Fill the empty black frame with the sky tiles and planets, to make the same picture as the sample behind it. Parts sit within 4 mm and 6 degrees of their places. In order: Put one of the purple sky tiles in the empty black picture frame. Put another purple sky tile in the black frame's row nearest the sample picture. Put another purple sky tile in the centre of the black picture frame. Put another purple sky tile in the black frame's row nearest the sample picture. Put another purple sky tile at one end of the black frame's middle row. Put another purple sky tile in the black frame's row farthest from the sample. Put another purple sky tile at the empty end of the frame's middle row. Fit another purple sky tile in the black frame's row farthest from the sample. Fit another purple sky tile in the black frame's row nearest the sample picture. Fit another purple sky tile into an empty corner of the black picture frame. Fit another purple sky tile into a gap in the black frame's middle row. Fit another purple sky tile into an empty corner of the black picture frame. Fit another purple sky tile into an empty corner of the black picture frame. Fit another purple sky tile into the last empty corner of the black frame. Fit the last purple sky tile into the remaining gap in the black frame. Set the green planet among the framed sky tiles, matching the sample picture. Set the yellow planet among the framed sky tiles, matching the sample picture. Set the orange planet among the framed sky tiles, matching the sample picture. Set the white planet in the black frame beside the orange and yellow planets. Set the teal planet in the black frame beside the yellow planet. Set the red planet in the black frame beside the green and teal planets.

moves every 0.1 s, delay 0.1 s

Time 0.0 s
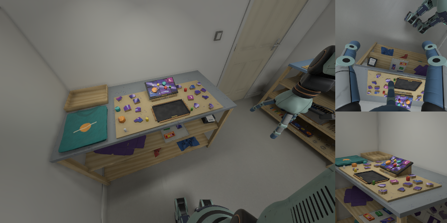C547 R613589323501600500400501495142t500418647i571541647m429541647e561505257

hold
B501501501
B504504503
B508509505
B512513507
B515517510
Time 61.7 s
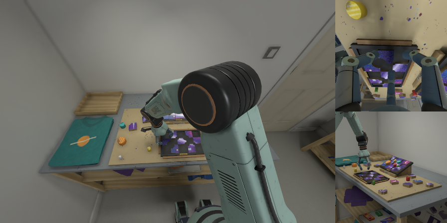C547 R493647338519598503541489590060t500461646i533519647m468518647e520527287

R444500531499497507500t500495500i505503500m495503500
R445500531499496507500m496502500
R444501531499496507500t500497500i503502500m496502500
R446501530500497507500t500498500i502501500
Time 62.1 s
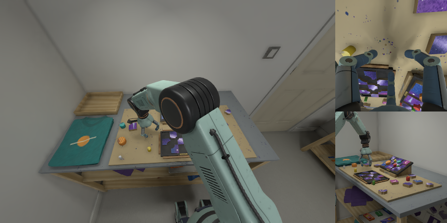C547 R469647351510600501537495593071t500456646i538522647m463522647e510539294

R450501528500497507500
R462501521500497505500
R476501513500498503500
R489501507
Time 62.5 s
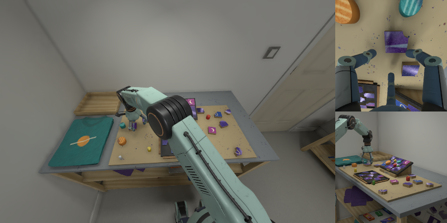C547 R448647362502600500533499594075t500454646i539523647m461523646e501557300

R497500502501500501500
hold
hold
R501506500
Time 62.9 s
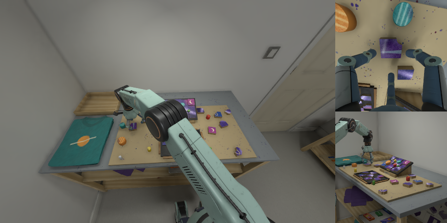C547 R445647364500600501532499595075t500454646i539523647m461523646e500560301

R501511500
R501513500
R500512500t500501500i499499500m501499500
R500509500t500504500i495497500m505497500
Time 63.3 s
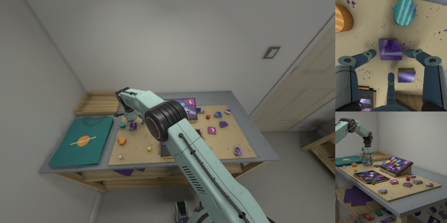C547 R446651364500600501533499595075t500454646i539523647m461523646e499562301

R500505500t500505500i496498500m504498500
R500502500t500505500i496497500m504498500
R500501500t500505500i496497500m504498500
Rt500505500i496497500m504498500
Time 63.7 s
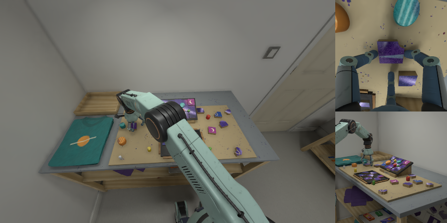C547 R445654364500600501533499595067t500459646i536521647m464521646e499563302

Rt500500501i499500500m504497500
Rt500502500i497498500m502499500
R501499499500501500500t500503499i495496499m503498499
R508494495500505500500t500506499m503498499
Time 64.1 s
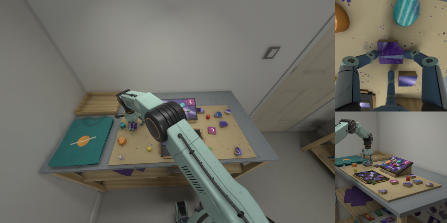C547 R445654364500600501533499595062t500460647i534520647m468518647e499563302

R518488490500511500500i495496499m503498499
R533482482500520501500
R546479474500528501500t500504499i496495499
R553484468500533500500i496494499
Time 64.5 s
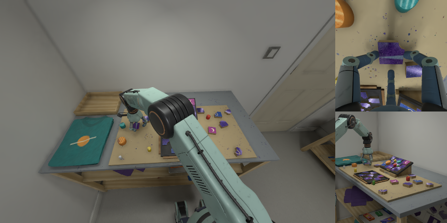C547 R453649360500600501548499588058t500462647i533521647m471517646e505551299

R555492467499534499500
R555497467499534499500
R556499468499535500500
R558500467499536500500
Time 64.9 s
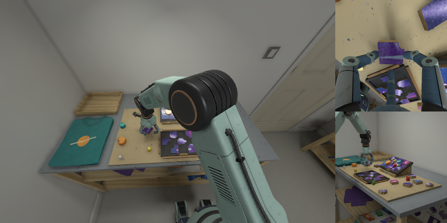C547 R477645346499600502584500554058t500462647i533520647m471517645e519530290

R557500467499535499500
R555500467499534499500
R556501467499535499500
R555503468499534499500
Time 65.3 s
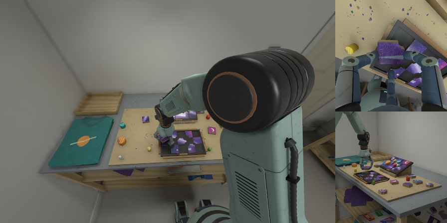C547 R501645331499600501600501503058t500461647i533520647m471517645e532518281

R549506471499530500500
R537507478500523500500
R524506486500515499500
R511504493499507499500
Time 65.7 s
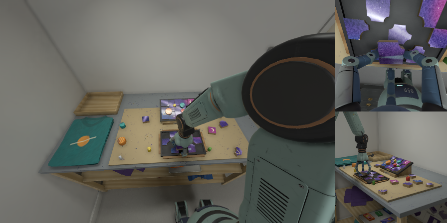C547 R522647319499600501592502460058t500461647i533520647m471517645e541512274

hold
R500500500
R500500501500500499500
Ri497494499
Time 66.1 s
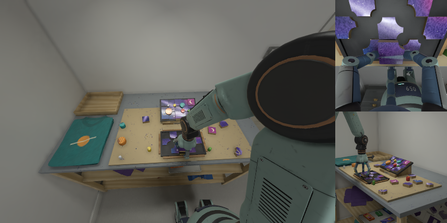C547 R525648317499600500589501454058t500461647i533520647m471517645e542512274

hold
hold
R500502499500498500500
R500504498501497499500
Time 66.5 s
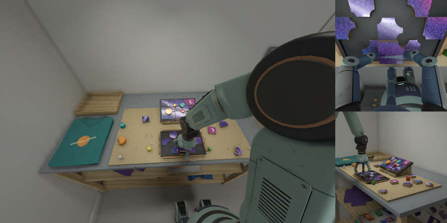C547 R525648317500600501589500454058t500461647i533520647m471517645e542512274

R500506498
R500505499
R500503501
R500502502
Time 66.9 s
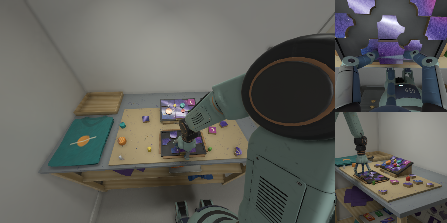C547 R525650317501600501590500456058t500461647i533520647m471517645e541513276

R500503502
R500504500
hold
R499501498
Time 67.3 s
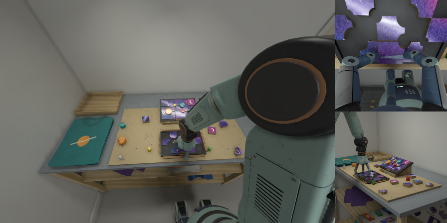C547 R525652317501600501590500456058t500461647i533520647m471517645e541514277

hold
R500500499
hold
hold
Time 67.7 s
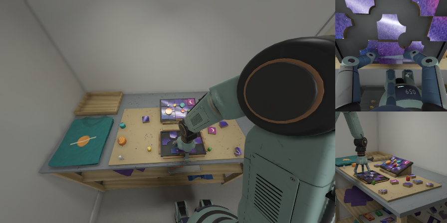C547 R525652317501600501590500456058t500461647i533520647m471517645e541514277

hold
R500500499500501500500t500503499i497496499
Rt500501500i499499500
Rt500499500i501501500m499501500
Rt500497500i503502500m497502500
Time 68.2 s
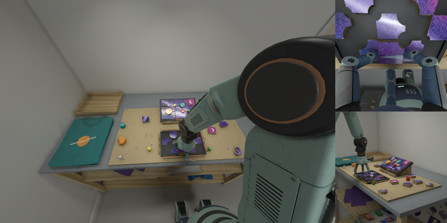C547 R525652317501600501589500455058t500461647i533520647m471517645e541514277

Rt500495500i505502500m495503500
Rt500495500m493504501
Rt500498500i502501500m494504501
Ri501500500
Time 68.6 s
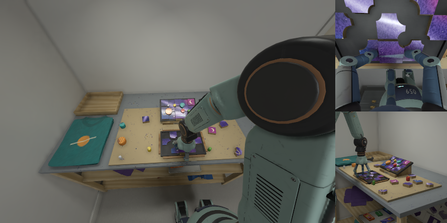C547 R525652317501600501589500455067t500456647i537522647m467519646e541514277

hold
R500495500m498501500
R501490501t500498500i501501500m497501500
R508489504500499500500
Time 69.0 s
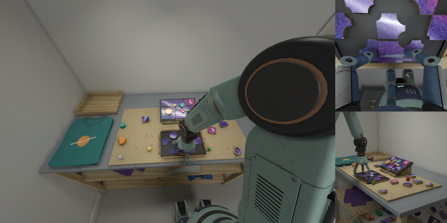C547 R525651317501600501589500455071t500456647i538522647m463522646e541513276

R517491510500498500500
R531495520500497500500
R544499527500496500500
R552500531499495500500
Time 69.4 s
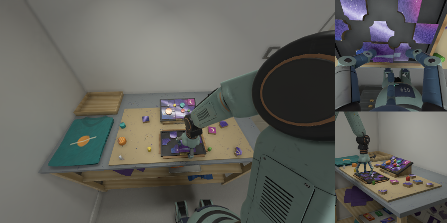C547 R532647321501600502591500458075t500454647i539523647m461522646e545512275

R553500533500495500500
R555500534500495500500
R555500533500495499500
R555500533500495499500
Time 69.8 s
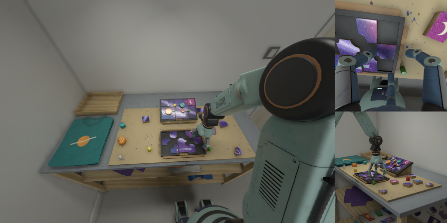C547 R555647335500600501594500465075t500454647i539523647m461522646e553516282

R555500533500495499500
R554501533501495499500
R554501533501495499500
R552500531500495500500
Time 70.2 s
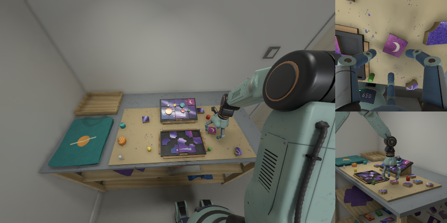C547 R580647349500600501596500472075t500454647i539523647m461522646e563523291

R548500529500495500500
R536501522501496499500
R522501513
R510500506
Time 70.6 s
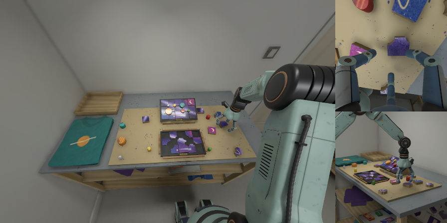C547 R599647361500600500598500479075t500454647i539523647m461522646e573532298

hold
hold
hold
hold
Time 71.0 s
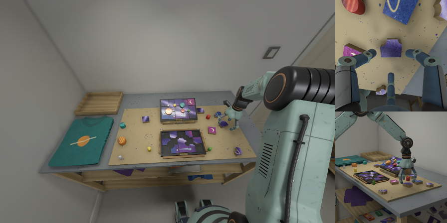C547 R602647363501600501598500479075t500454647i539523647m461522646e574533299

R500506500
R500511499
R500513499
R500512500t500501500i499499500m501500500
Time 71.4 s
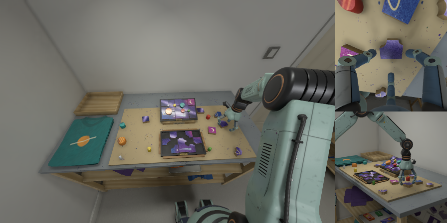C547 R602650363501600501598500479075t500454647i539523647m461522646e575534299

R500509500t500504499i495497499m505497499
R500506500t500505500i496497500m504498500
Rt500505500i496497500m504498500
Rt500504500i496497500m504498500
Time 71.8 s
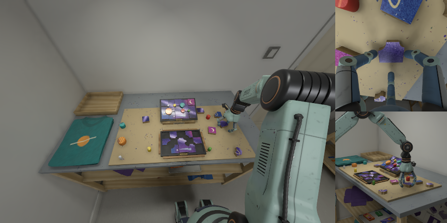C547 R602654363501600501598500479067t500458646i535521647m464521646e575536301

Rt500505500i496497500m504498500
Rt500500501i499500500m504498500
Rt500502500i497498499m501499500
R499499500500498500500t500503499i495496499m502499500
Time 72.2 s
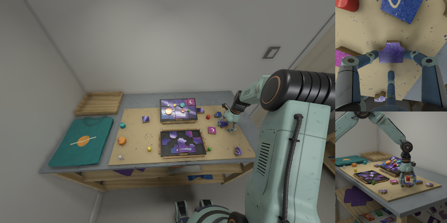C547 R602654363501600501598500479062t500460647i534520647m468519646e575536301

R494494499500493500500t500505499m503498500
R487488498500486500500
R475482496500475500500
R465479496500465500500i496495499
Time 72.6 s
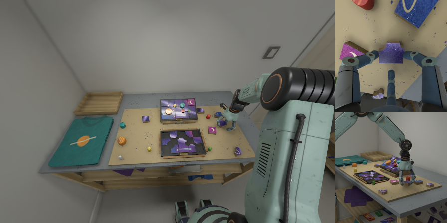C547 R598650362501600501600500495058t500461647i532520647m471517646e574534300

R460485495499459500500
R459493494499456500500
R458497494500456501500
R458499494500456501500
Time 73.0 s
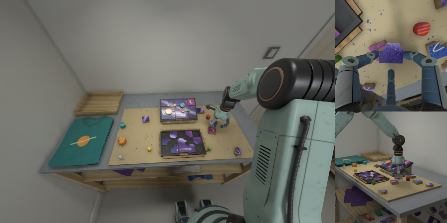C547 R581645360501600501584499555058t500461647i532520647m471517646e565527295

R458500494500456500500
R457500494500455500500
R458500494499456500500
R457500494499455500500
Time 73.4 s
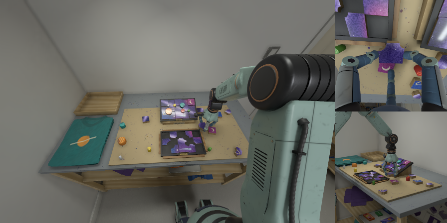C547 R562645357501600501532499595058t500461647i532520647m471517646e557524293

R457500494500455501500i497494499
R458500494500456501500
R458500494500456500500
R458500494500456500500
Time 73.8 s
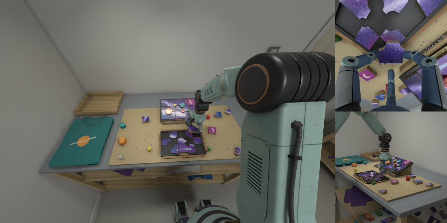C547 R544645355500600501466499594058t500461647i533520647m471517646e549523292

R459503494499457501500
R462506494499460501500
R472507496500470500500
R482506497500481500500
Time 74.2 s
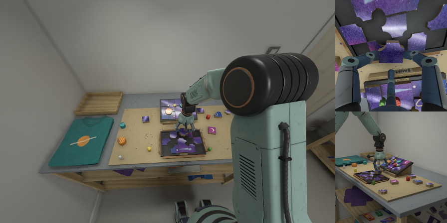C547 R526647352500600501418500557058t500461647i533520647m471517646e542523291

R492503499500491501500
R498501500
hold
R500500500500500500500
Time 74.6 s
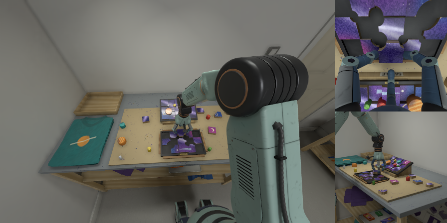C547 R523648352500600501411499546058t500461647i533520647m471517646e540524292

hold
R500502501500499500500
R500505502499499500500
R500506502
R500506501
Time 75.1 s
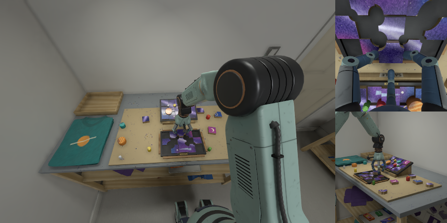C547 R523649352500600500411500545058t500461647i533520647m471517646e540525293

R500503499
R500501498
R500502498
R500504499
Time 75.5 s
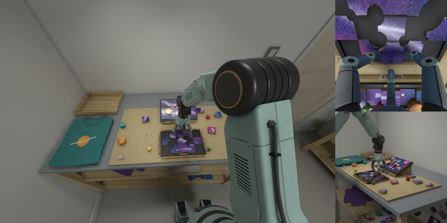C547 R523651352500600500411500545058t500461647i533520647m471517646e539526294

R500504501
R500502502
hold
hold
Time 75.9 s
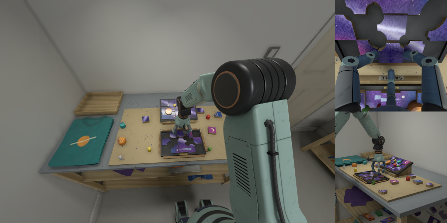C547 R523652352500600500411500545058t500460647i533519647m471517646e539527295

R499500500
R499500501t500503499i498496499
Rt500501500i499499500
Rt500499500i501501500m499501500
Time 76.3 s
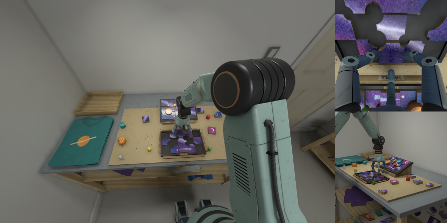C547 R523652352500600500411500545058t500460647i533519647m471517646e539527295

Rt500497500i503502500m497502500
Rt500495500i504502500m495503500
Rt500495500i505502500m492504500
Rt500498500i503501500
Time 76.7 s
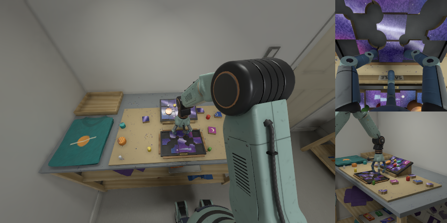C547 R523652352500600500411500545066t500456647i536521647m468519646e539527295

hold
R500499500t500501500
R500494500m499501501
R501488500
